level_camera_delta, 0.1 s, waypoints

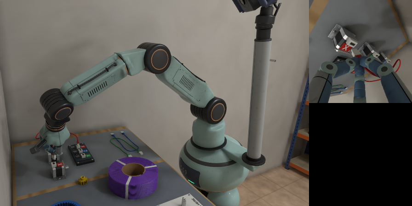R -344 433 768, -28 84 46, -59 -53 61, 0, tips 0 -9 146, 6 1 149, -6 1 149. Base. Camera 552, 2 29 96, 100 -6 0

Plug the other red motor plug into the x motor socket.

R500500500500495496504t500510495i481491488m519491488
